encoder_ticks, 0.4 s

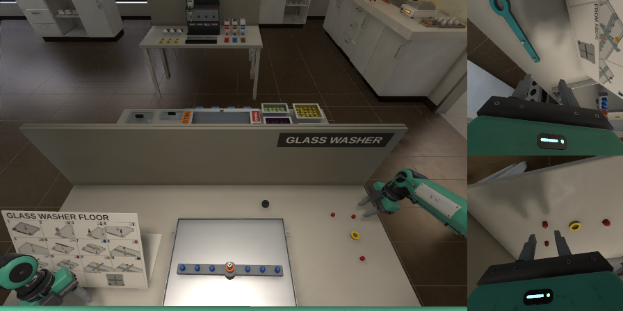R joints 36 54 -56 55 -86 66 -103, 552 -532 71, 0 34 -94, -100 -1 0, 39. L joints 48 89 -107 114 92 -43 65, 210 443 132, -26 -33 -91, 78 -62 0, 58. Torso joints 918. Base. Head 0 48. Camera 133 0 867, 67 0 -75, 0 -100 0
2456,2660,1406,2677,1071,2796,873,39,2599,3062,826,3348,3095,1556,2791,58,918,0,0,2048,2049,2595

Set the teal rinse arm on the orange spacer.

2456,2659,1405,2677,1071,2797,873,39,2563,3080,823,3163,3375,1549,2520,58,918,0,0,2048,2049,2595
